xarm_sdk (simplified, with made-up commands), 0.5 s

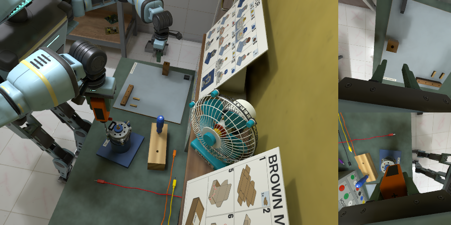R 425 -133 314, 0 0 -100, -97 -24 0, 42. L 467 378 132, 0 0 -100, 9 -100 0, 40. Base. Camera 728 -528 943, -11 58 -81, 95 30 9
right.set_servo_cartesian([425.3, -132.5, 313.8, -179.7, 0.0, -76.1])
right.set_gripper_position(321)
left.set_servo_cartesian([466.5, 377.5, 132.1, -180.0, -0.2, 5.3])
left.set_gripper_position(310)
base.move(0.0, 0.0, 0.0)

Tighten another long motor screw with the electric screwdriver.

right.set_servo_cartesian([424.5, -132.8, 304.0, -179.8, 0.0, -76.1])
right.set_gripper_position(225)
left.set_servo_cartesian([466.3, 377.5, 131.8, -179.9, -0.2, 5.2])
